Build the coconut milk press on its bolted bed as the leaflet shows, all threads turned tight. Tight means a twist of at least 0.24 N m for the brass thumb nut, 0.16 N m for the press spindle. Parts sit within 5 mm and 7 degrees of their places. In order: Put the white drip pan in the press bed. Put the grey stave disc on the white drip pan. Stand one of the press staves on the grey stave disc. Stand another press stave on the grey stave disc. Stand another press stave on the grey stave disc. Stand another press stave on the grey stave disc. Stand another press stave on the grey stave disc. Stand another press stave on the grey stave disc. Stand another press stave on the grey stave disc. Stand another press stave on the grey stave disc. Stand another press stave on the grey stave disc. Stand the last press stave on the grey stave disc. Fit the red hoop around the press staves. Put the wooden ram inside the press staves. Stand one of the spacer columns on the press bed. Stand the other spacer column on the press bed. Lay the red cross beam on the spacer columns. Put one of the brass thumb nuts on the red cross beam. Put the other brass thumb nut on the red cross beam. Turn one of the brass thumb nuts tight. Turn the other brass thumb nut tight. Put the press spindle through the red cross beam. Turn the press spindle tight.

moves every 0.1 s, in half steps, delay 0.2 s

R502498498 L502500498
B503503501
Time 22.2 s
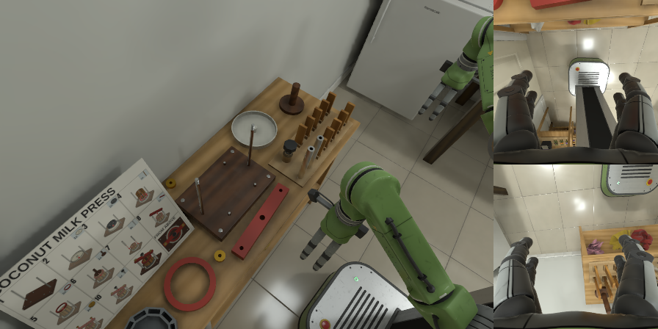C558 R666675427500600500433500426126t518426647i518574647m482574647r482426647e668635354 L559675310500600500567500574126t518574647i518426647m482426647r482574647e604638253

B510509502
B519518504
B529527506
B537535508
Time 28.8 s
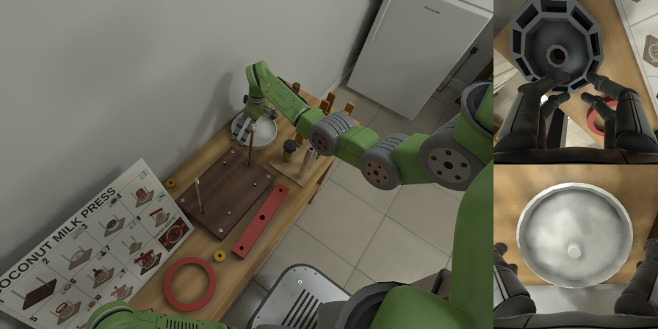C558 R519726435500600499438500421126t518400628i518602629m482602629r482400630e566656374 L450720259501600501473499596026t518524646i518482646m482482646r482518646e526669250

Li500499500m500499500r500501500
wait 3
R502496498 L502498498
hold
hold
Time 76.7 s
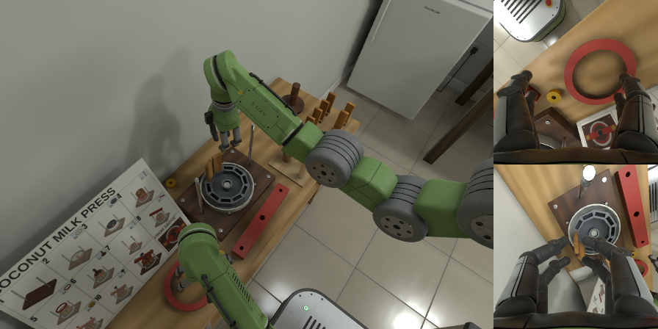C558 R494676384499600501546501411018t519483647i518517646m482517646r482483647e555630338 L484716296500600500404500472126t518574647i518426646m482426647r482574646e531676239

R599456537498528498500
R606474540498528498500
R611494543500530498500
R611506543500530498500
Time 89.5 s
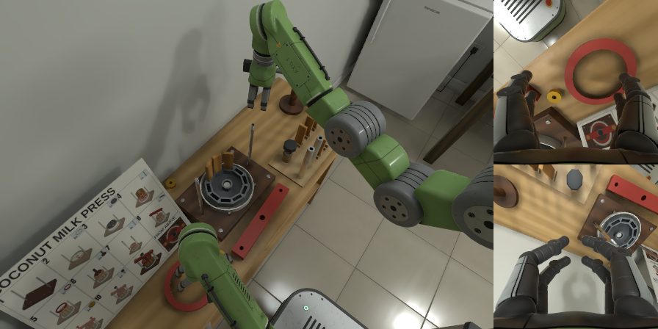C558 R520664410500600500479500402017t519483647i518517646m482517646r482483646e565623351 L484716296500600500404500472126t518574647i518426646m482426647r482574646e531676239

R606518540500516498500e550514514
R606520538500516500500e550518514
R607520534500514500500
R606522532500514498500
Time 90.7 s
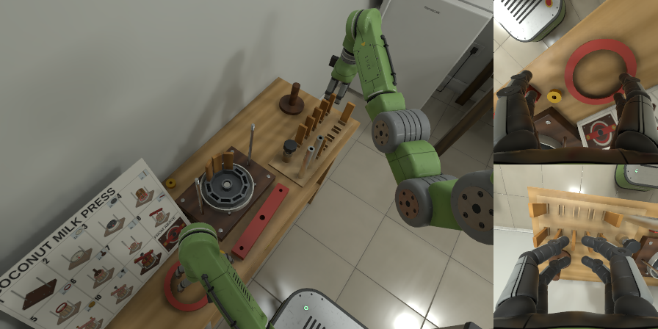C558 R586680434500600499449499414017t519483647i518517646m482517646r482483646e596634360 L484716296500600500404500472126t518574647i518426646m482426647r482574646e531676239

R590556533502512500500
R578560533502512500500
R557558527502508500500
R533550520502506500500
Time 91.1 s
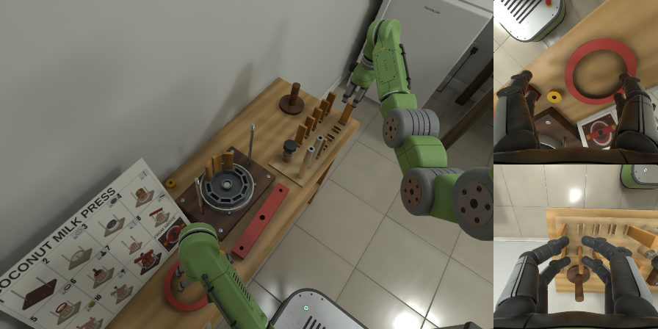C558 R605692442499600499442499419017t519483647i518517646m482517646r482483646e605637365 L484716296500600500404500472126t518574647i518426646m482426647r482574646e531676239

R514540509
R502530502
R498516498
hold
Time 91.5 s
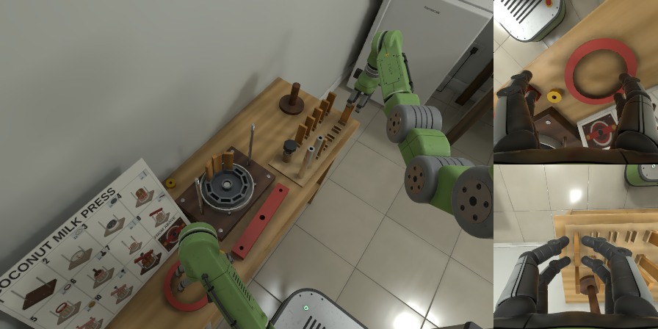C558 R612702446499600499439499421017t519483647i518517646m482517646r482483646e610639369 L484716296500600500404500472126t518574647i518426646m482426647r482574646e531676239

hold
R501498496
hold
hold
R499496494502500498500
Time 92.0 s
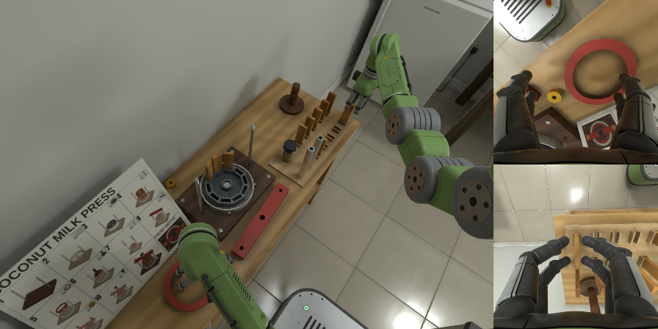C558 R611703446499600500439499421017t519483647i518517646m482517646r482483646e609640369 L484716296500600500404500472126t518574647i518426646m482426647r482574646e531676239

hold
R499498494
hold
hold
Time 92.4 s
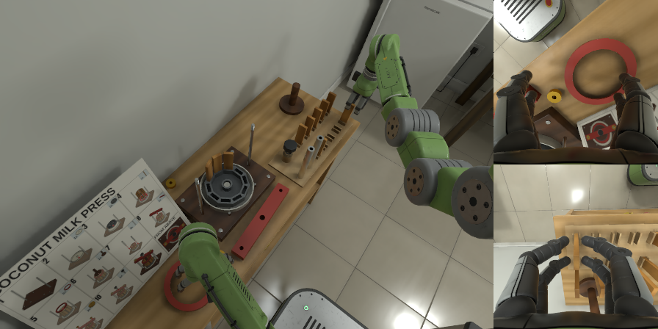C558 R611703445500600500439500421017t519483647i518517646m482517646r482483646e609641368 L484716296500600500404500472126t518574647i518426646m482426647r482574646e531676239

hold
hold
hold
R499496494
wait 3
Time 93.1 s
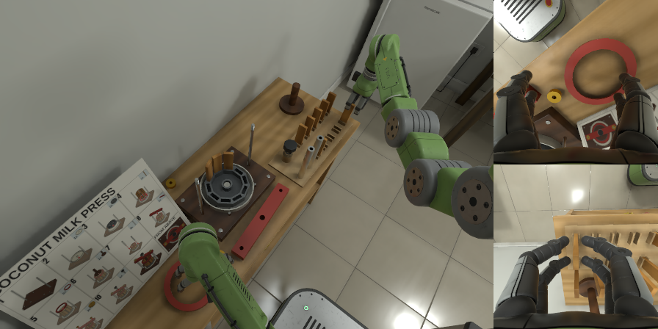C558 R611703445501600500439500421017t519483647i518517646m482517646r482483646e609641368 L484716296500600500404500472126t518574647i518426646m482426647r482574646e531676239

Rm500491500r500509500
Rm500483493r500517493
Rm500483493r500517493
Rm500484492r500516492
Rm500484492r500516492
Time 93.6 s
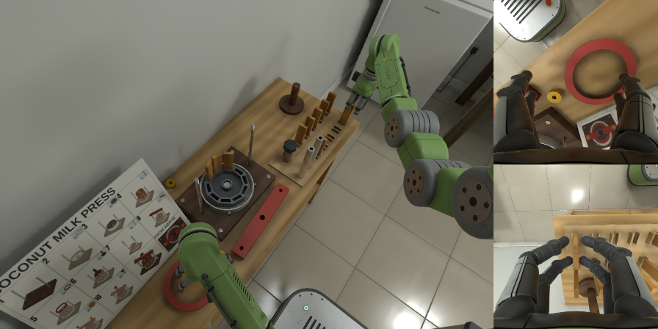C558 R611703445500600500439500421017t519483647i518517646m482511646r482489646e609641368 L484716296500600500404500472126t518574647i518426646m482426647r482574646e531676239

hold
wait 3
R501474496
R499450496
R492420500
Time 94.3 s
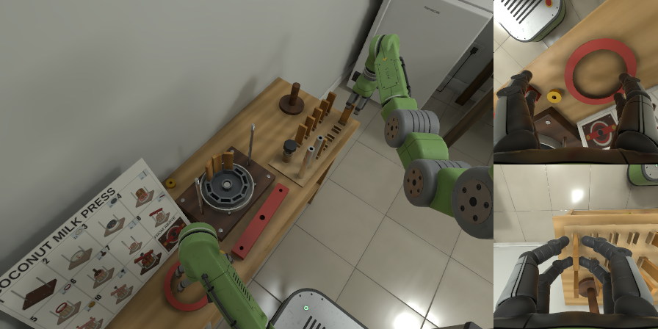C558 R611703445500600500439500421017t519483647i518517646m482510645r482490645e609641368 L484716296500600500404500472126t518574647i518426646m482426647r482574646e531676239

R480404502
R463394499e482438512 Le498502502
R447402490e474440503 Le498504502
R429416471498504500500
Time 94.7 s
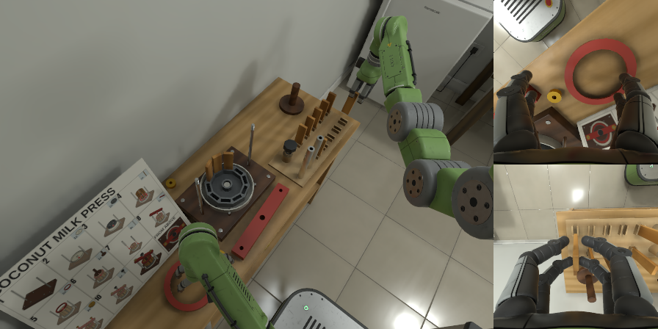C558 R608687446500600501439501421017t519483647i518517646m482510645r482490645e608635368 L484716296500600500404500472126t518574647i518426646m482426647r482574646e531676239

R415436454498510500500
R410458439498514500500
R410472428498514500500
R411486422498514500500
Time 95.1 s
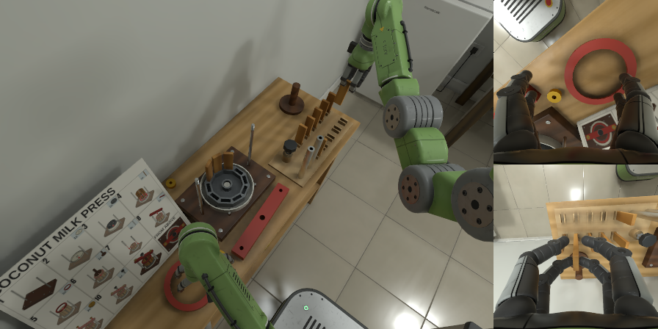C558 R593671439500600501435501424017t519483647i518517646m482510645r482490645e602627365 L484716296500600500404500472126t518574647i518426646m482426647r482574646e531677239

R412496420498516500500
R412504418498516500500
R414508417498518500500
R414512417498518500500
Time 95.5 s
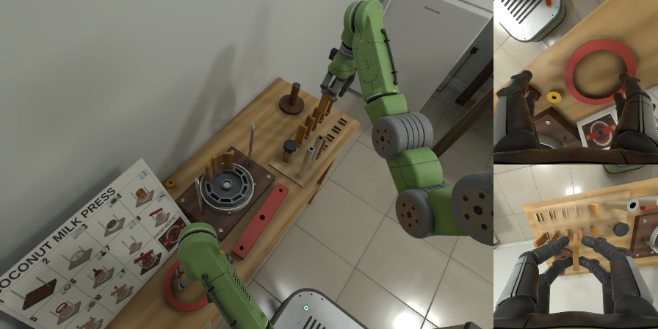C558 R575669424500600501427501431017t519483647i518517646m482510645r482490645e594631354 L484716296500600500404500472126t518574647i518426646m482426647r482574646e531676239

R414514417496518501500
R414516417496518501500
R414518417498518500500
R414520417498518500500
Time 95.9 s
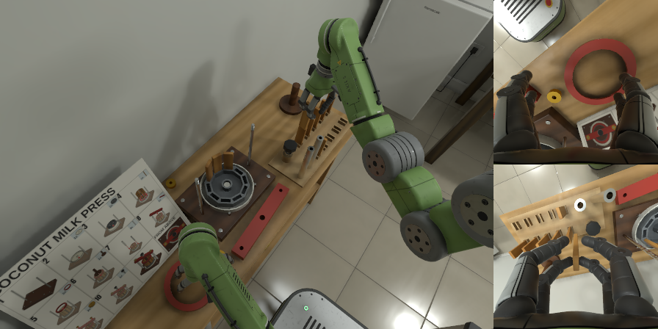C558 R558671407500600501419501441017t519483647i518517646m482510645r482490645e588636342 L484716296500600500404500472126t518574647i518426646m482426647r482574646e531676239

R414520419498518500500
R413520422498516500500
R411520424498516500500
R410520428498516500500
